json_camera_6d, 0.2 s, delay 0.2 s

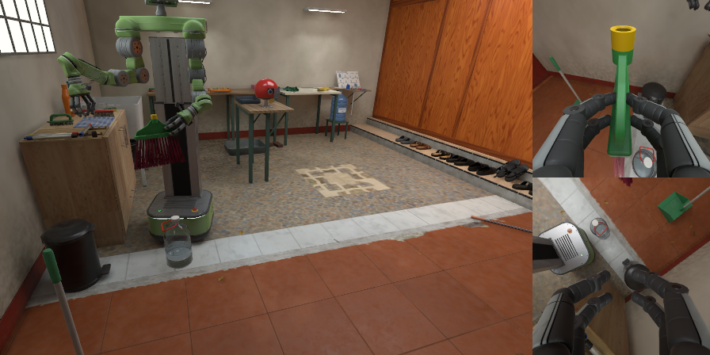R -943 -336 1565, 14 93 33, -33 36 -87, 29, tips 18 -22 146, 18 22 147, -18 22 147, -18 -21 146. L -518 -248 1568, -71 64 -28, -55 -27 79, 5, tips 18 10 146, 18 -11 146, -18 -20 146, -18 19 146. Base. Camera 1347, 2 -92 -39
{"right": {"position": [-0.943, -0.336, 1.565], "rotation": [0.932, -0.014, -0.361, -0.333, 0.357, -0.873], "gripper": 0.029, "thumb": [0.018, -0.022, 0.146], "index": [0.018, 0.022, 0.147], "middle": [-0.018, 0.022, 0.147], "ring": [-0.018, -0.021, 0.146]}, "left": {"position": [-0.518, -0.248, 1.568], "rotation": [-0.431, -0.716, -0.549, -0.555, -0.270, 0.787], "gripper": 0.005, "thumb": [0.018, 0.010, 0.146], "index": [0.018, -0.011, 0.146], "middle": [-0.018, -0.020, 0.146], "ring": [-0.018, 0.019, 0.146]}, "base": [0.000, 0.000, 0.000]}

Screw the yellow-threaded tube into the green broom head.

{"right": {"position": [-1.061, -0.340, 1.607], "rotation": [0.987, -0.004, -0.160, -0.147, 0.378, -0.914], "gripper": 0.028, "thumb": [0.018, -0.022, 0.146], "index": [0.018, 0.022, 0.146], "middle": [-0.018, 0.022, 0.146], "ring": [-0.018, -0.022, 0.146]}, "left": {"position": [-0.518, -0.249, 1.568], "rotation": [-0.428, -0.719, -0.548, -0.555, -0.270, 0.787], "gripper": 0.000, "thumb": [0.018, -0.015, 0.131], "index": [0.018, 0.023, 0.124], "middle": [-0.018, 0.016, 0.127], "ring": [-0.018, -0.017, 0.126]}, "base": [0.000, 0.000, 0.000]}
